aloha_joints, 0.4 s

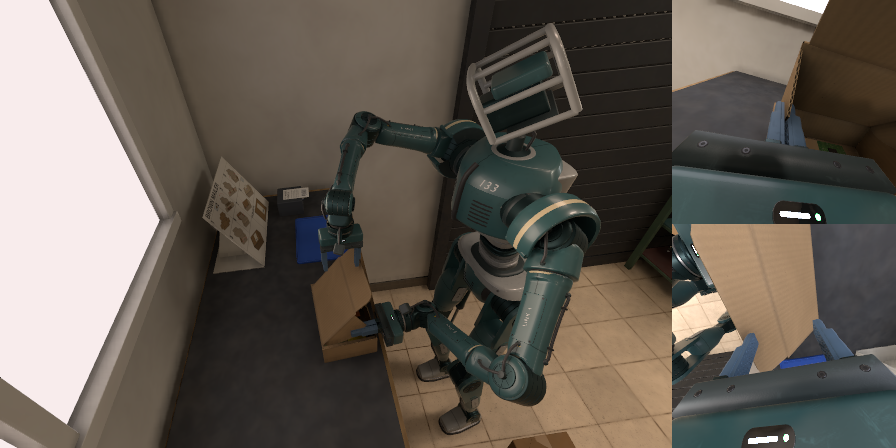R joints 109 7 -109 79 110 -77 -22, 492 11 248, 4 0 -100, 100 -4 4, 77. L joints 45 40 -98 109 -51 -81 112, 493 145 117, 100 0 1, 0 -100 2, 2. Torso joints 497. Base. Camera 610 671 944, -13 -76 -64, -97 22 -6
[0.781, 0.704, -1.708, 1.897, -0.896, -1.408, 1.956, 0.02, 1.908, 0.129, -1.908, 1.373, 1.924, -1.348, -0.376, 0.70, 0.497, 0.000, 0.000, 0.000]

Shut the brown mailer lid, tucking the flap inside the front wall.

[0.781, 0.702, -1.704, 1.895, -0.884, -1.408, 1.951, 0.01, 1.780, 0.104, -1.932, 1.285, 1.997, -1.369, -0.453, 0.71, 0.498, 0.000, 0.000, 0.000]
